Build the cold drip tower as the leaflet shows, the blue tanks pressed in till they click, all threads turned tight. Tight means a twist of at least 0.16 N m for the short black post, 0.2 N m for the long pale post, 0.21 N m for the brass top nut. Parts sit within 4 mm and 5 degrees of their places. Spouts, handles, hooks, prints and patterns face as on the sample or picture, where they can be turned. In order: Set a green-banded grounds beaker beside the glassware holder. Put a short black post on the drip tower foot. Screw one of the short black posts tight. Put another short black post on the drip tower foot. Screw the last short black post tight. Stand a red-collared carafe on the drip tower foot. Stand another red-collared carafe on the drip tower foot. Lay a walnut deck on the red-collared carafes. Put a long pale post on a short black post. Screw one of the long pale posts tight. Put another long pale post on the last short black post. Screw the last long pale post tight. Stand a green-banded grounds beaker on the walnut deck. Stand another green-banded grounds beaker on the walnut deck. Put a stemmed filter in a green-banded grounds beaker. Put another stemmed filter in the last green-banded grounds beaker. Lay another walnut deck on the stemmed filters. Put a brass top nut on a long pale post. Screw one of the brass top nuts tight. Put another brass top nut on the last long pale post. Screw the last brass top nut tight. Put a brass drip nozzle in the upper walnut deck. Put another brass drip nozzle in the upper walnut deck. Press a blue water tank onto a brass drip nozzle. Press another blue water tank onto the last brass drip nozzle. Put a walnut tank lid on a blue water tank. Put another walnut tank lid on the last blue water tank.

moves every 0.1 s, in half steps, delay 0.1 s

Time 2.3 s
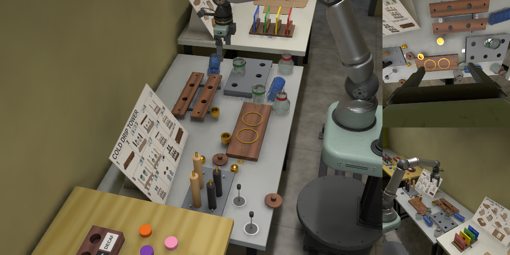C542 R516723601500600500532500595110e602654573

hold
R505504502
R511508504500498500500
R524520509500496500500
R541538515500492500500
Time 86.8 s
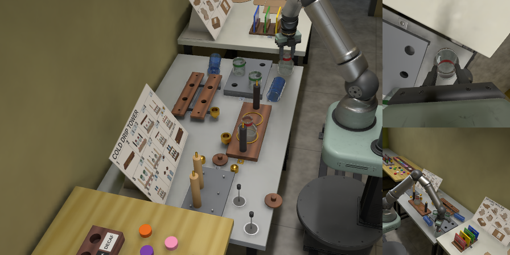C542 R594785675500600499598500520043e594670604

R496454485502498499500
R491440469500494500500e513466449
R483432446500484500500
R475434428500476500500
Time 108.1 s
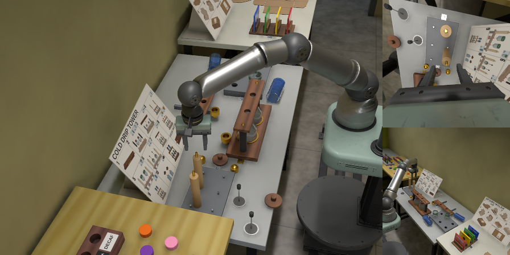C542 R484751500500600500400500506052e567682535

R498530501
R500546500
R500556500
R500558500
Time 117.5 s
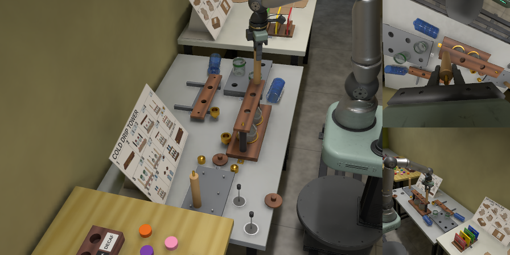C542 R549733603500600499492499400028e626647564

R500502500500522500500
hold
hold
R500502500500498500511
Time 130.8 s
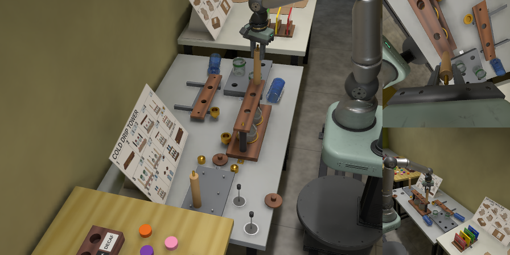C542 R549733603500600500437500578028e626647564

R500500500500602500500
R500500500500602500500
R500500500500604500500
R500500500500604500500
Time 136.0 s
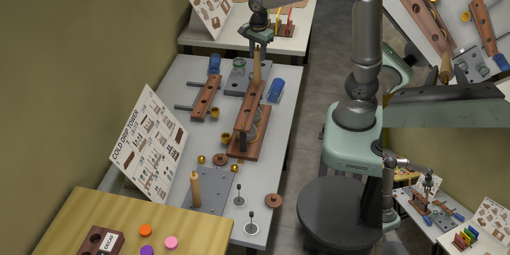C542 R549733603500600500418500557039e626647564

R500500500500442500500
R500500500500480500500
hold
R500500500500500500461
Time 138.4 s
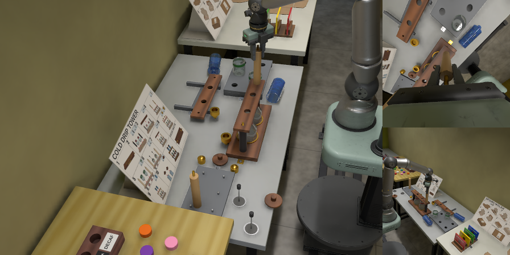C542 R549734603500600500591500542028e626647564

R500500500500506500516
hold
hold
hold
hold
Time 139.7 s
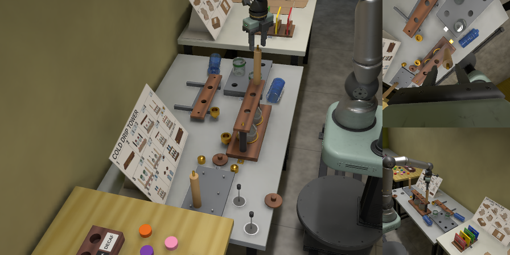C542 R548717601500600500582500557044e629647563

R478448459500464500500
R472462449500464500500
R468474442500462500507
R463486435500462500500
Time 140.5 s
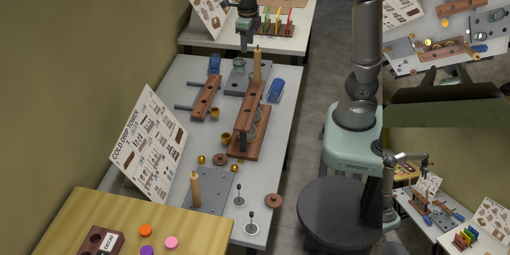C542 R533706574500600500538500592051e622648561

R450528410500466500500
R450530410498466501500
R450532410498466501500
R450530408500466500500
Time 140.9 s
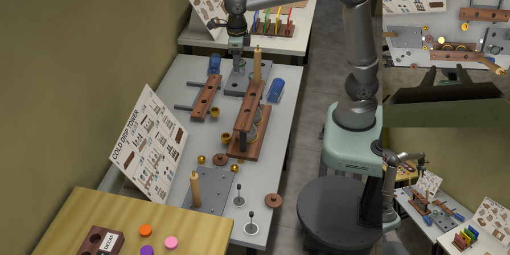C542 R522713554500600500513500599051e611650560

R451530408500466500500
R452530410498466501500
R450530410498464501500
R450532410500464500500
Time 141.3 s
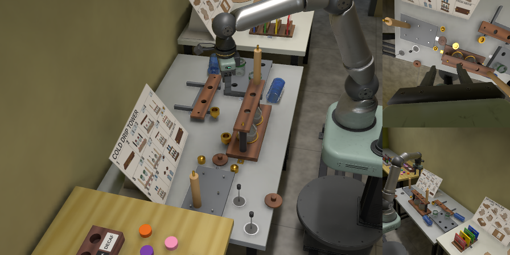C542 R511719534500600500486500599051e597656556

R450532410500466500500
R450530410499466503500
R450530410499466503500
R452532410500466500500
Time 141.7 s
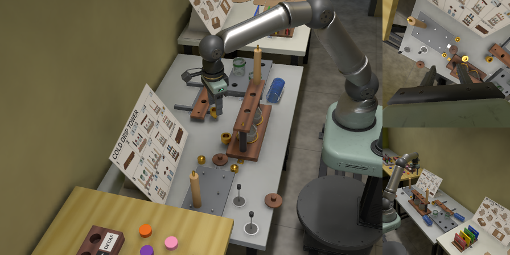C542 R500726514500600500460500592051e581665548

R453534411500466500500
R451538412498464501500
R454540413498464501500
R456548419501464502500
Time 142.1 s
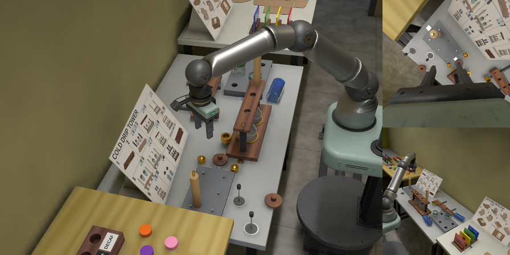C542 R490734494501600500437501577051e567682536

R460550428501464502500
R471552447500468500500
R479552467500476500500
R491542484499486503500
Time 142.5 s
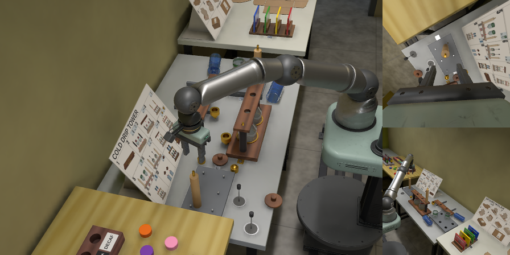C542 R482745480501600501419500559051e559701524

R498530494
R501512502
hold
hold
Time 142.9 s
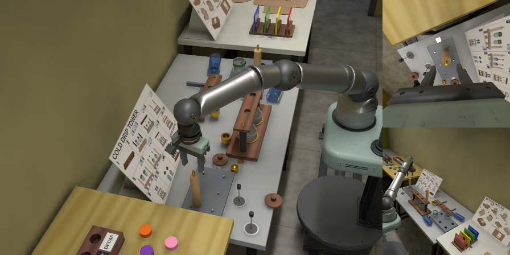C542 R481751479500600500417500555051e559700525

hold
R498514501
R498528501
R500544500
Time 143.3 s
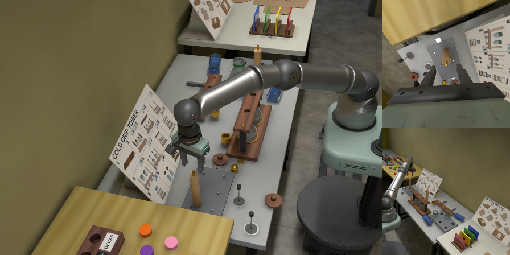C542 R481753479500600500417500555051e559700526

R500556500
R500560500
R500554500
R500540500
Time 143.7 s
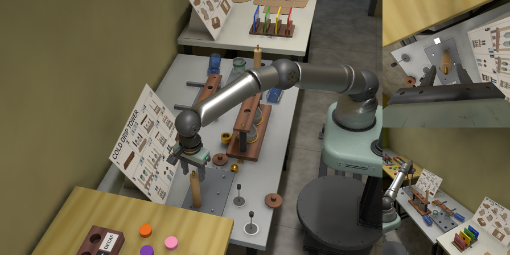C542 R481765479500600500417500555051e558700527

R498526501
R500512500
hold
hold
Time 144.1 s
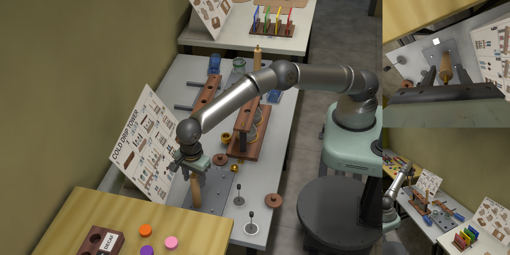C542 R481770479500600500417500556051e558701527

R500500500500500500460
R500500500500500500460
R500500500500500500467
hold
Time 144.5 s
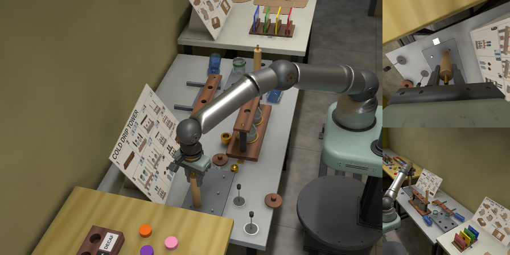C542 R481770479500600500417500556028e558701527

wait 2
R500488500
R500474500
R499458498
R500450500
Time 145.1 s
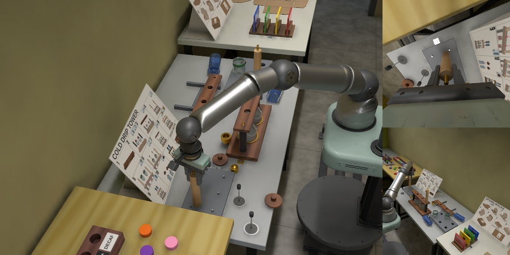C542 R481766479500600500417500556028e558700527

R502446504500498500500
R506448508500494500500
R520448526499484498500
R536446548499474498500
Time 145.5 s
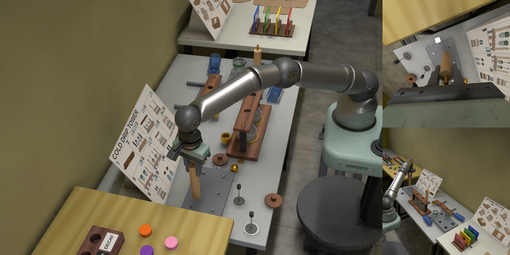C542 R482755480500600500415500552028e560694529

R547442563500468500500e540410572
R554444570500466500500
R556444574500466500500
R558444573502466499500
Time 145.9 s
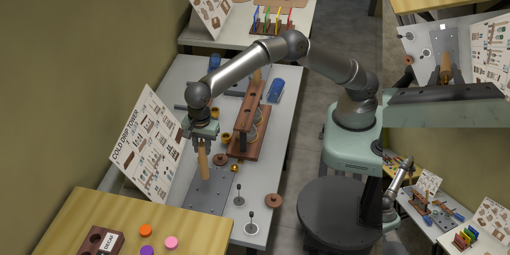C542 R493742495500600500405500530028e571675545

R556446574502466499500
R557446576499466498500
R557446576499466498500
R557448576500466500500
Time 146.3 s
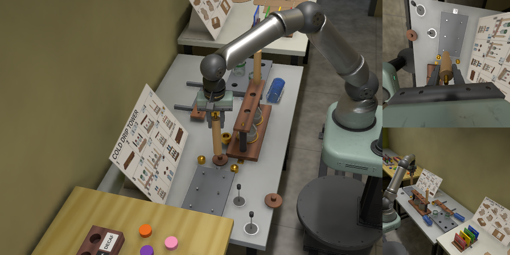C542 R506730511500600500400500504028e586661557

R557450576502466499500
R557448576502466499500
R557452576500466500500
R556456574500466500500
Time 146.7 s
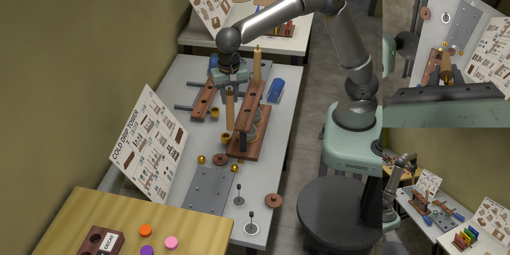C542 R518719528499600500403499478028e605652562

R547470563501468497500
R535486546501472497500
R517506525500484500500
R506518508
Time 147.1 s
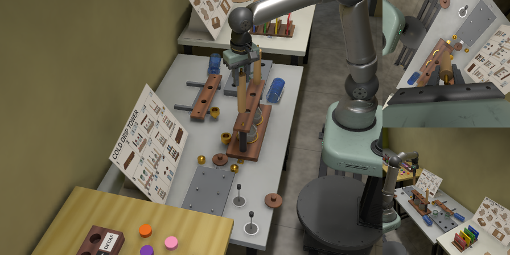C542 R528714540500600500410500457028e616649562

R498514501
R500504500
hold
hold
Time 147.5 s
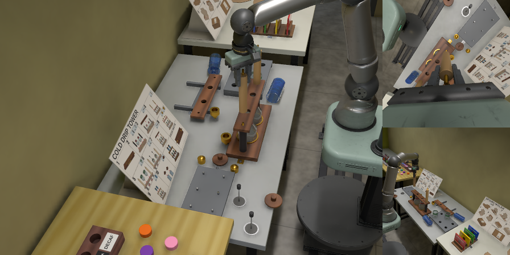C542 R528717541500600500410500456028e616649562

R500510500
R500524500
R497538499
R499548498
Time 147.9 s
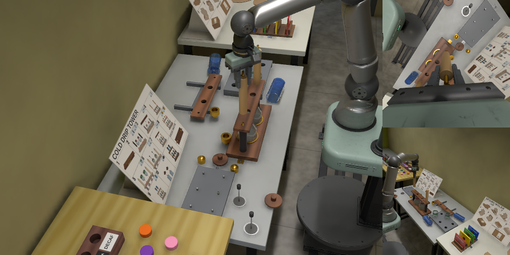C542 R528721541500600500410500456028e615649563

R500546500
R500534500500498500500
R500524500
R500518500
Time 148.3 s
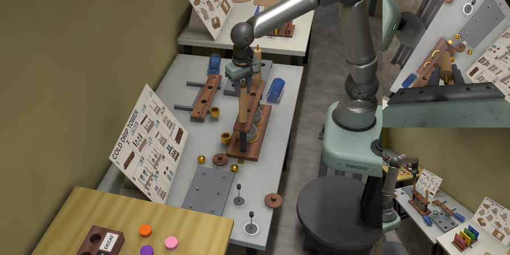C542 R528730541500600500410500455028e613650563

R500516500
R500512500
R500506500
hold
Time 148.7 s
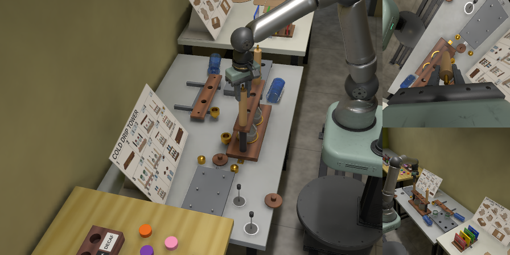C542 R528733541500600500411500455028e612650564

hold
R500502500500544500500
R500502500500590500500
R499502498500604500500
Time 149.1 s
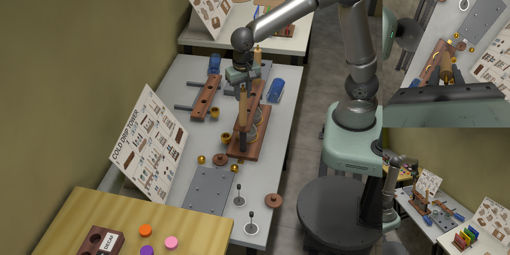C542 R528733541500600500401500487028e612650563

R499502498500604500500
R499502498500604500500
R499502498500604500500
R497502499500606500500
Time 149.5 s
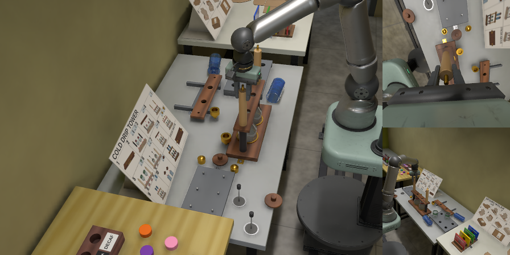C542 R528733541500600500421500561028e613649561

R497502499500606500500
R497502499500606500500
R497502499500604500500
R497502499500604500500
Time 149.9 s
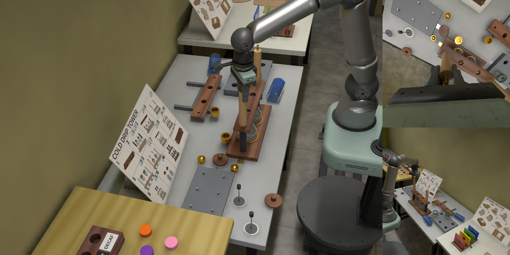C542 R528733541500600501489500599028e613649560

R498502501498606501500
R498502501498606501500
R497502499500606500500
R497502499500606500500
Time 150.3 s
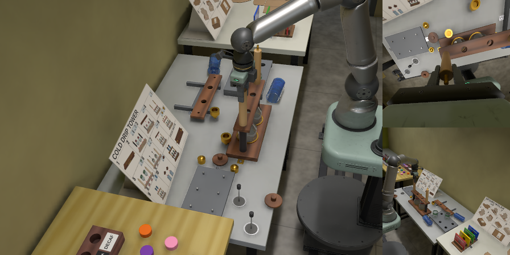C542 R528733540501600500564499577028e613649559

R498502501498604501500
R498502501498604501500
R498502501501604502500
R498502501501604502500
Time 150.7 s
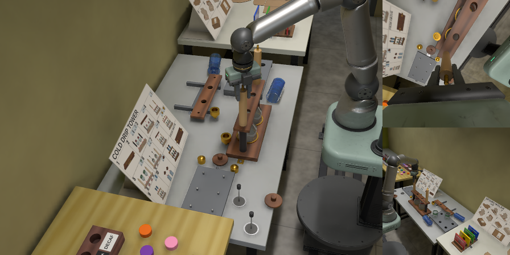C542 R528733540501600500600499509028e613649558

R498502501501604502500
R498502501501604502500
R498502501501606502500
R498502501501604502500
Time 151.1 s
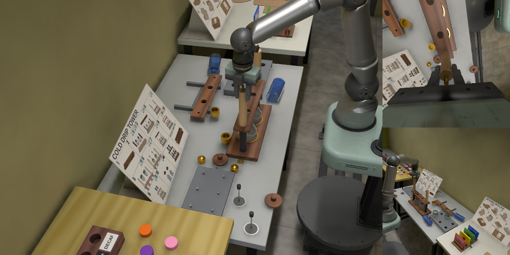C542 R528733540501600500575500434028e613649557

R498502501501596502500
R500502500501560502500
hold
hold
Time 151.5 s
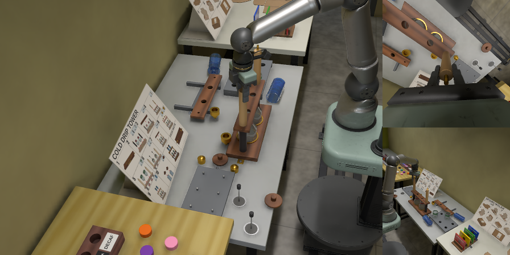C542 R528733540500600500538500408028e613649556

R498502501500500500500
hold
hold
R500502500501498502511
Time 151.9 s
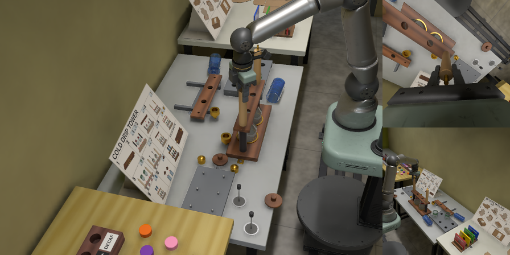C542 R528733540501600500538500407028e613649556

hold
hold
R500500500500500500500
R500500500500492500500
